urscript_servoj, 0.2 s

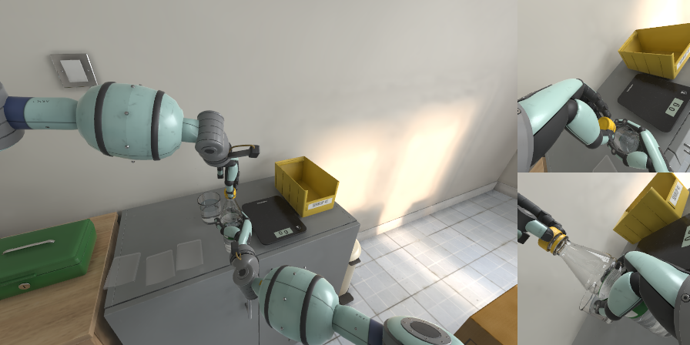R joints 57 -13 -98 61 -42 -45 -161, 555 331 99, 28 96 -3, 96 -28 -2, 25, tips 16 31 123, 21 84 126, 4 58 125, -12 69 121. L joints 125 55 -125 117 67 -71 87, 550 287 218, -1 0 -100, -93 -37 1, 21, tips 15 -27 124, 24 -61 124, 4 -65 124, -10 -43 55. Torso joints 383. Camera 131 34 553, 80 33 -50, 38 -92 -1
servoj([0.9894, -0.2337, -1.7063, 1.0613, -0.7396, -0.7800, -2.8141]) # right
rq_move(189) # right
set_thumb([0.016, 0.031, 0.123]) # right
set_index([0.021, 0.084, 0.126]) # right
set_middle([0.004, 0.058, 0.125]) # right
set_ring([-0.012, 0.069, 0.121]) # right
servoj([2.1753, 0.9568, -2.1780, 2.0373, 1.1664, -1.2437, 1.5120]) # left
rq_move(200) # left
set_thumb([0.015, -0.027, 0.124]) # left
set_index([0.024, -0.061, 0.124]) # left
set_middle([0.004, -0.065, 0.124]) # left
set_ring([-0.010, -0.043, 0.055]) # left
set_torso([0.383])

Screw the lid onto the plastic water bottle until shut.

servoj([0.9872, -0.2355, -1.7062, 1.0617, -0.7405, -0.7854, -2.8159]) # right
rq_move(228) # right
set_thumb([0.014, 0.038, 0.121]) # right
set_index([0.021, 0.083, 0.126]) # right
set_middle([0.004, 0.051, 0.123]) # right
servoj([2.1741, 1.0642, -2.1841, 2.0231, 1.2362, -1.0027, 1.0575]) # left
rq_move(238) # left
set_thumb([0.018, -0.063, 0.109]) # left
set_index([0.021, -0.047, 0.119]) # left
set_middle([0.005, -0.046, 0.117]) # left
